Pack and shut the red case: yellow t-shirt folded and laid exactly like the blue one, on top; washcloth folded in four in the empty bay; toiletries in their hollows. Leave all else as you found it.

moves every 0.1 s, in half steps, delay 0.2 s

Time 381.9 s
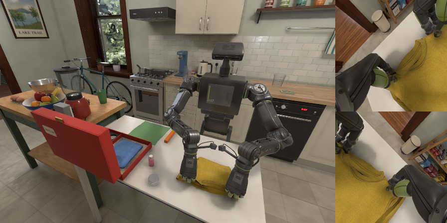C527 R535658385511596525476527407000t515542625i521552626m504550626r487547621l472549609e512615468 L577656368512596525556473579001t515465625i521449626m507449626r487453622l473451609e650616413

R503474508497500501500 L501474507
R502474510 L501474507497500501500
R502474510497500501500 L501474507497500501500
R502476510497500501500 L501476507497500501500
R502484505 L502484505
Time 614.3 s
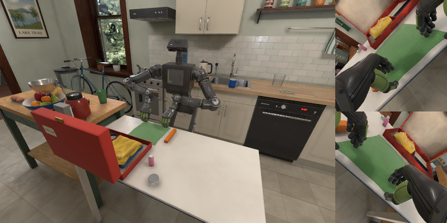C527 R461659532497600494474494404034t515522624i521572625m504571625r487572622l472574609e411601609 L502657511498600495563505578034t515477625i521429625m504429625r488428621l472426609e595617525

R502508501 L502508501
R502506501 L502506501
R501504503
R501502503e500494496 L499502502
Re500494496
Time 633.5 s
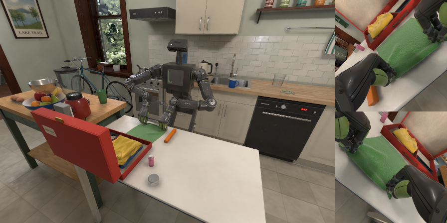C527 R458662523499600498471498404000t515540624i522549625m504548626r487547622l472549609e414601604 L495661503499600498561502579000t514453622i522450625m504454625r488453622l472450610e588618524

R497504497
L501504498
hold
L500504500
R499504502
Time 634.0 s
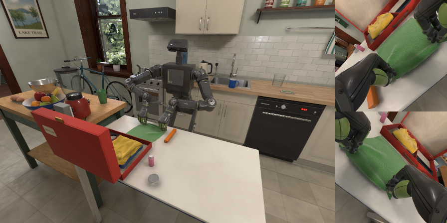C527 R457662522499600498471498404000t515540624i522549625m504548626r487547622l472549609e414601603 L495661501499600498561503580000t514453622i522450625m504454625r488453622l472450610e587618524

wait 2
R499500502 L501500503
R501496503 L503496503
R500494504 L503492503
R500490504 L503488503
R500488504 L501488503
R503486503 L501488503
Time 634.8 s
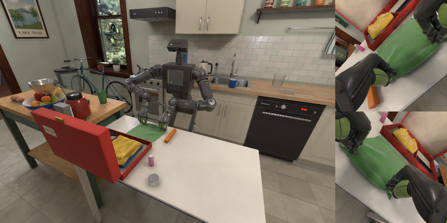C527 R457662522499600498471498404000t515540624i522549625m504548626r487547622l472549609e414601603 L495661501499600498561502580000t514453622i522450625m504454625r488453622l472450610e587618524

R503484503 L502484505
R504482506 L504480506
R503480508 L504480506
R504478506 L504480506
R504478506 L504478506
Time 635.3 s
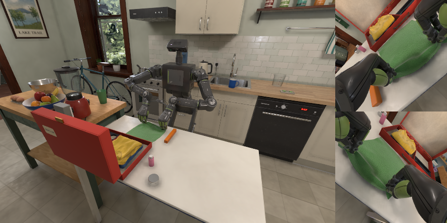C527 R458658522499600498471498404000t515540624i522549625m504548626r487547622l472549609e413600603 L495657502499600498561502580000t514452622i522450625m504454625r488453622l472450610e588617523

R503478508e496484498 L504478506e499486493
R503480508 L504480506
R502482505 L504480506
R503488503
L501494503
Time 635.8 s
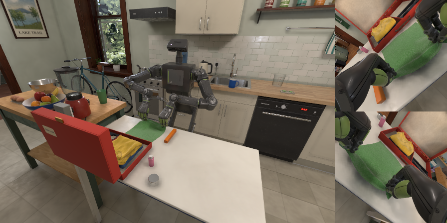C527 R458653524499600498471498404000t515540624i522549625m504548626r487547622l472549609e412597603 L496652503499600498560502580000t514452622i522450625m504454625r488453622l472450610e588614522

R501498503
hold
R501496503 L499496502
R501488503503500499500 L499490502503500499500
R501482503505500498500 L501482503506500496500
R502478501506500496500 L501478503506500496500
R502478501506500496500 L501478503506500496500
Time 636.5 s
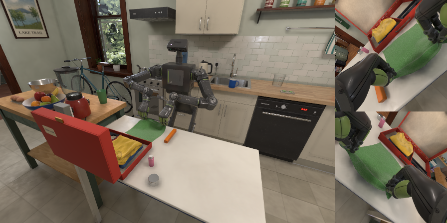C527 R459651524499600499471499404000t515540624i522549625m504548626r487547622l472549609e412596603 L496650504499600499561501580000t514452622i522450625m504454625r488453622l472450610e588613521

R499478497508500497500 L499480497508500497500
R496480494508500497500 L497480492508500497500
R495482491508500497500 L495480491509500495500
R495482491509500495500 L495482491509500495500
R494486489509500495500 L495488487509500495500
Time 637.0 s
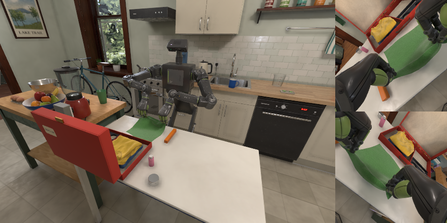C527 R458646524503600506471506405000t515540624i522550625m504549626r487547622l472549609e412592602 L496645503503600506560494579000t514452622i522450625m504454625r488453622l472450610e585610519

R492492483509500495500 L494494484509500495500
R490496483509500495500 L492496483509500495500
R490496483509500495500 L491496481509500495500
R490496483509500495500 L491496481509500495500
R491496481509500495500 L491496481509500495500
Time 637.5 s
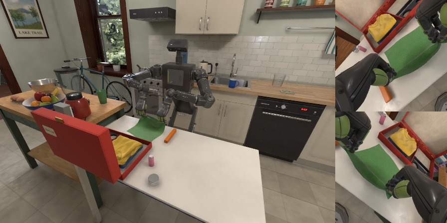C527 R456643520507599515471516406000t515540624i522550626m504549626r487547622l472549609e413590598 L494642500507599514560484578000t514452622i522450625m504454625r488453622l472450610e580607518

R491500481509500495500 L491502481509500495500
R491504481509500495500 L491506481509500495500
R486508481508500497500e513494480 L491508481508500497500
R487508479508500497500 L492508479508500497500
R487508479509500495500 L492508479509500495500
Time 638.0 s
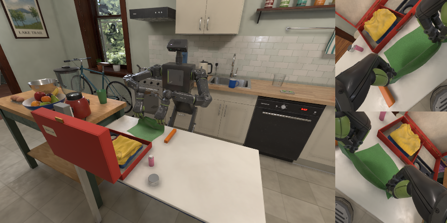C527 R454644515512596523472526408000t515540624i522550626m504549626r487547622l472549609e416590594 L491643494512596523559474577000t514452622i522450625m504454625r488453622l472450610e574605517

R491508481509500495500 L491508481509500495500
R492510483509500495500 L492510483509500495500
R493512486506500496500 L493512486506500496500
R492514488506500496500 L492514488506500496500
R492514488508500497500 L494514489509500495500
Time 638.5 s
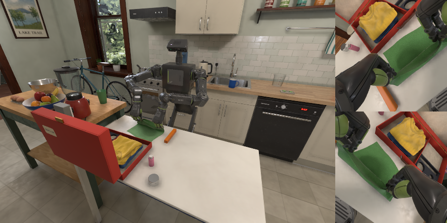C527 R451647510516593532473535410000t515540624i522550626m504549626r487547622l472549609e421589588 L489646489516593532558465574000t514452622i522450625m504454625r488453622l472450610e567604517

R493514486508500497500 L495514487509500495500
R495512487508500497500 L494514489506500496500
R499506493
R500500500 L500500500
L502496501
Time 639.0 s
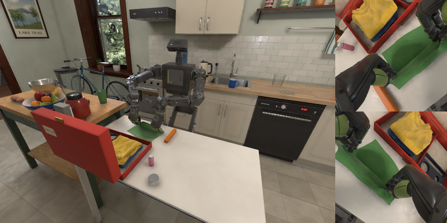C527 R448651506520590539475543413000t515541624i522550626m504549626r487547622l472549609e426591583 L487650485520590539556457571000t514452622i522450625m504454625r488453622l472450610e560602518

hold
hold
hold
R497500501500502500500 L497496497499500502500
R496500500 L492494492497502503500
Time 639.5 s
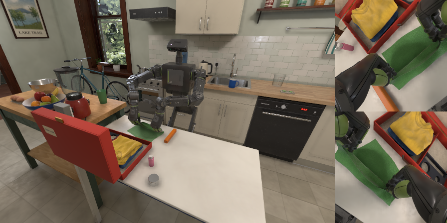C527 R448651506520590539475543413000t515541624i522550626m504549626r487547622l472549609e427591583 L487650485520590538556457571000t514452622i522450625m504454625r488453622l472450610e559602518

R493500501502502501500 L491492492494504504500
R493498501501504503500 L490494493493504506500
R493498501 L491494492495504507500
R495498502499502502500 L492494492496504505500
R493500501500504500500 L491492492494502504500
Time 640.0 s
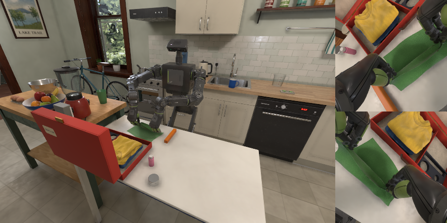C527 R447652505520590539472543414000t515541624i522550626m504549626r487547622l472549609e427591582 L484649482518592534559462571000t514452622i522450625m504454625r488453622l472450610e558602518

R494500499502504501500 L491494492494502504500
R494502499 L491498492494502504500
R494502499502502501500 L493502490494502504500
R496504500 L493506490494502504500
R496504500502502501500 L493506490494502504500
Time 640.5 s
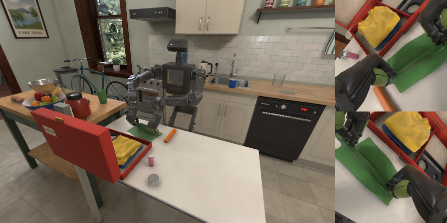C527 R445652505520590539470544415000t515541624i522550626m504549626r487547622l472549609e427591582 L481649479515594529562468572000t514452622i522450625m504454625r488453622l472450610e557601518

R493504501 L493506490494502504500
R493504501502502501500 L493506490494504504500
R493504501 L493506490
R493504501502502501500 L493504490495502502500
R491504500502502501500 L493502490494502504500
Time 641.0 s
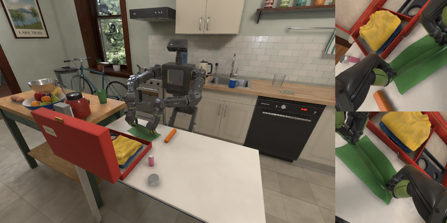C527 R443654504521589541468545417000t515541624i522551626m504549626r487547622l472549609e429592581 L479651476513596524565474571000t514452622i522450625m504454625r488453622l472450610e556602519

R493506501502502501500 L494506489494502504500
R493506501502502501500 L494506489494502504500
R492504503502502501500 L496504489494502504500
R494500504 L499502493
hold
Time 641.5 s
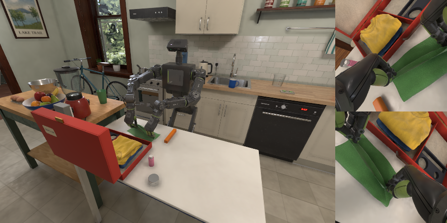C527 R441656503522588541467547418000t515541624i522551626m504549626r487547622l472549609e430592580 L476653473510598520567479571000t514452622i522450625m504454625r488453622l472450610e553603520

Rt507543473 L505496498
hold
R498500504
R498502504 L504498495496500500500
R499504502499500502500 L501502494493500501500
R500504500 L497504492492498503500
R500504500499500502500 L496502494492498503500
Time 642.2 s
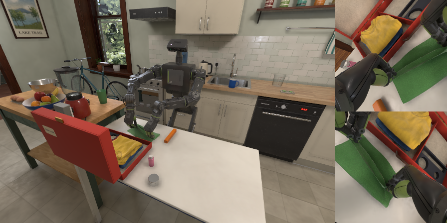C527 R441656503522588542466547418000t515542624i522551626m504549627r487547622l472549609e431592579 L475654472509598518568481571000t514452622i522450625m504454625r488453622l472450610e553603520

R500504500 L496502494492500503500
R500504500499500502500 L496504494492500503500
R500504500497500501500 L498506495492500503500
R500504500497500501500 L498508495491500505500
R498504499 L498508495491500505500
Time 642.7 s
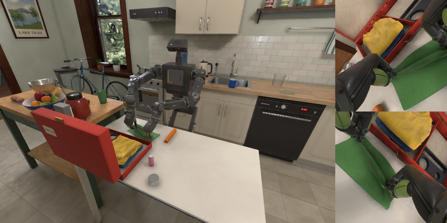C527 R441658502521589541466546418000t515542624i522551626m504549627r487547622l472549609e432593579 L473655470506599511568488572000t514452622i522450625m504454625r488453622l472450610e553604521

R498504499499500502500 L498508495491500505500e502504501
R500504500 L497508497491500505500e502504501
R500504500497500501500 L497508497491500505500e500504500
Le497502501
R499500502
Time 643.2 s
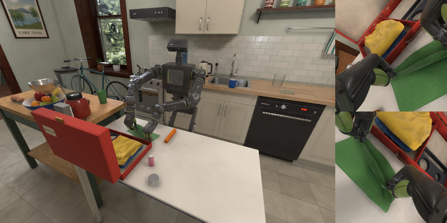C527 R441660501520590540465544417000t515542624i522551626m504549627r487547622l472549609e433594578 L471658468502600504569496573000t514453622i522451625m504454625r488453622l472450610e554606521

hold
hold
R500498504
hold
hold
R499496502t506540476i496474487m501486492r500501500l500501500 Lt507467478i496523487m501511493r500499500
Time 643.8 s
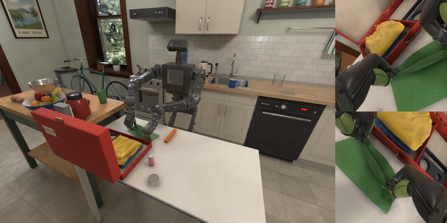C527 R441660501520590539465544417000t515542624i522551626m504549627r487547622l472549609e433594578 L471659468501600501569499573000t514453622i522451625m504454625r488453622l472450610e555607521

Rt503524488i498488495m500497496r500507500l499506501 L504494502t504482490i498510495m500500498r499493500l499495500
R498496499t501498498i499506499m500511498r499518502l499516501 L505492502t502506500i500495499m500488499r500487500l499488501
R499496497t500485501i499515500m500515500r500518500l500517500 L504492506t501519503i500487500m500482501r500485500l500482501
R502494496t501481501i498516499m501516499 L503492508i500489500m500484502r500489500l501487500
R502492496i499512499r501506499l501507499 L504492506i499491500r500494500l501495499
